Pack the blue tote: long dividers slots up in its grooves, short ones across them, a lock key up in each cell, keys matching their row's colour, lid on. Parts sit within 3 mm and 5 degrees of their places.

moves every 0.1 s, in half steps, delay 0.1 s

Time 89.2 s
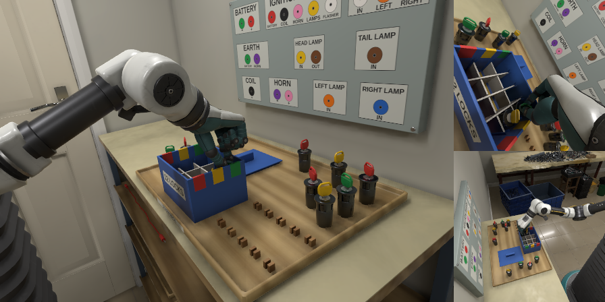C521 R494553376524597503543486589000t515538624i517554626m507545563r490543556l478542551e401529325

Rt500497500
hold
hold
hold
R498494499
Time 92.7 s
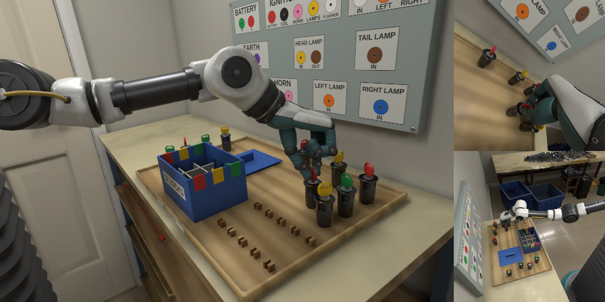C521 R531554365516598487595488529000t515536624i516553625m506543573r490540565l479539559e421508356

R494468500i502487495m500500497r500500497
R483438501500506500500m500500497r500500497l501501497
R466412503500512500500m500500497
R443400503500522500500m500500497r500500497l500500498
R422408503500530500500m500500497l500500498
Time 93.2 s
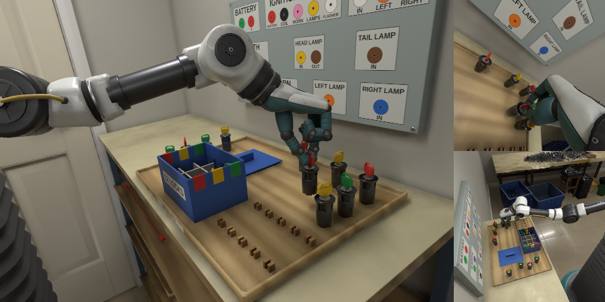C521 R527542365516598486596488525000t514538624i516553626m506543568r490540561l479540555e418513353

R401422504500540500500t503514495m500500497r500501497l500500498
R380438506499548502500
R365458506499554502500m500501497r500501498l500501498
R357478506499558502500
R362494505499556502500
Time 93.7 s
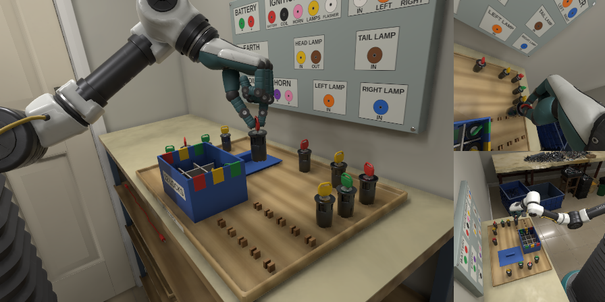C521 R501528365510598482599487489000t514538624i516553626m506544564r490541558l479540552e407527356

R378502505499550502500m500501499r500501499l500501499
R408506503499538502500
R441512502499526502500
R468512502r499501499
R487508501499506502500
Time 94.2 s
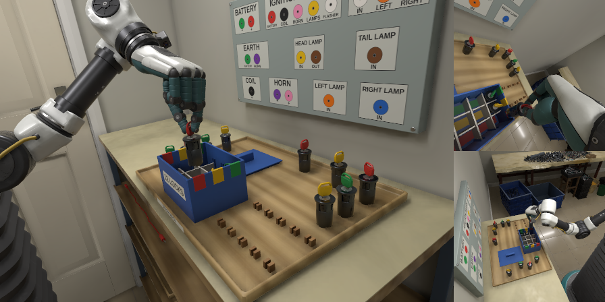C521 R479529366504598480590488458000t514538624i516553626m506545563r490542556l478542551e397534362

hold
R498496501499500502500
hold
hold
R498512501
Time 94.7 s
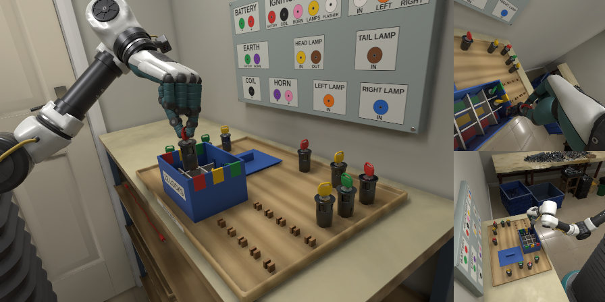C521 R478530366503598480590489457000t514538624i516553626m506545563r490543556l478542551e397534362

R498530499
R498552499
R498562501499500498500
R497568503497500497500
R497566503494500498500t504514495
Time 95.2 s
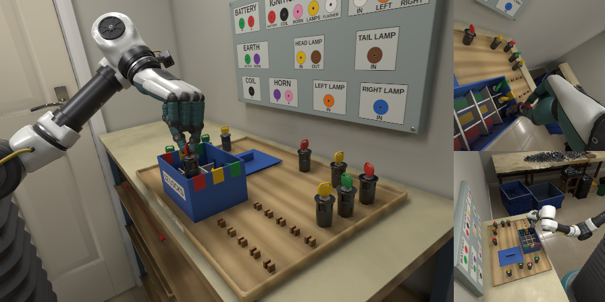C521 R478541366503598479589488457000t514538624i516553626m506545563r490543556l478542551e391538360

R498554501
R498540501496500499500
R498524501
R496514501
R498502501
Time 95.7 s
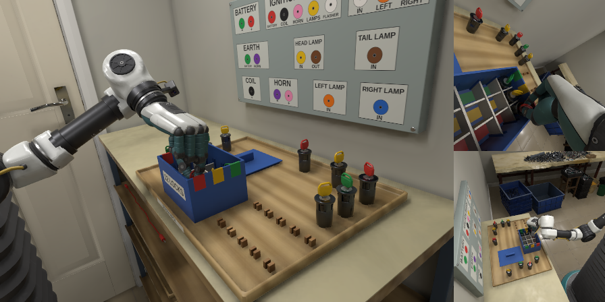C521 R478552366503597476589486457000t515538624i516553626m506545563r490543556l478542551e387541359

hold
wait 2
R498496499
R498498499499500502500
hold
R498498501t503511496i502490496
